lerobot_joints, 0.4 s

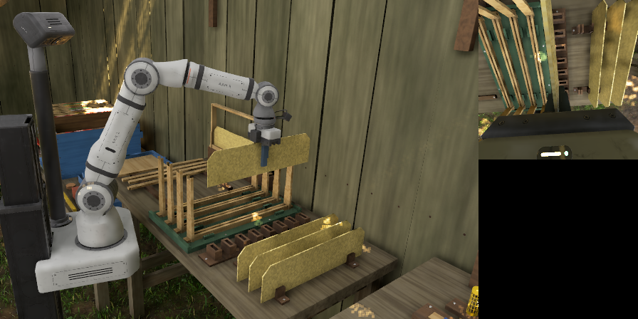R joints 12 18 86 0 76 -28, 576 -113 286, 1 0 -100, 28 -96 0, 2. Torso joints 400. Base. Camera 65 -1247 748, 33 88 -34, 94 -34 3
{"j1.pos": 12.3, "j2.pos": 17.8, "j3.pos": 85.9, "j4.pos": -0.1, "j5.pos": 75.9, "j6.pos": -28.4, "grip.pos": 2, "t1.pos": 400.5, "forward.pos": 0.0, "left.pos": 0.0, "turn_left.pos": 0.0}

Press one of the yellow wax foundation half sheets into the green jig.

{"j1.pos": 2.8, "j2.pos": 11.8, "j3.pos": 87.6, "j4.pos": 0.0, "j5.pos": 80.4, "j6.pos": -19.0, "grip.pos": 0, "t1.pos": 400.5, "forward.pos": 0.0, "left.pos": 0.0, "turn_left.pos": 0.0}
